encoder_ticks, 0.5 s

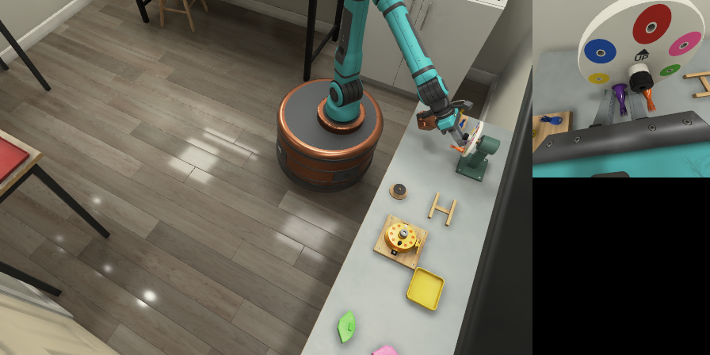R joints 38 -10 126 50 25 101, 582 -322 890, 75 -18 -64, -6 -98 21, 24. Base. Camera 329 -1342 1952, -26 46 -85, 89 45 -3
2485,1930,3484,2615,2331,3196,24,0,0,2048

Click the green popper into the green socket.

2489,1921,3486,2609,2338,3201,24,0,0,2048
